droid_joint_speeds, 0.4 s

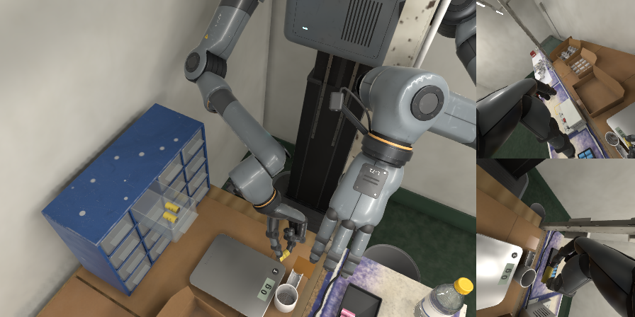R joints 36 21 -55 90 65 -60 -108, 524 90 172, 55 37 -75, -78 56 -29, 10, tips 17 27 124, 25 63 125, 6 44 67, -13 41 60. L joints 46 54 -31 117 46 -92 53, 603 178 479, 0 0 -100, -100 0 0, 96, tips 17 13 122, 29 -106 123, 6 -107 125, -18 -107 121. Torso joints 810. Camera 921 181 986, -55 -31 -77, -49 87 0

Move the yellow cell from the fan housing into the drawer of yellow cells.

[-0.26, 0.22, 0.32, 0.57, -0.56, 0.04, 1.16, 1.00, 0.000, 0.000, 0.000, 0.000, 0.000, 0.000, 0.000, 0.000, 0.000, 0.000, 0.000, 0.000, 0.00, 0.00, 0.00, 0.00, 0.00, 0.00, 0.00, 0.00, 0.000, 0.000, 0.000, 0.000, 0.000, 0.000, 0.000, 0.000, 0.000, 0.000, 0.000, 0.000, 0.000]
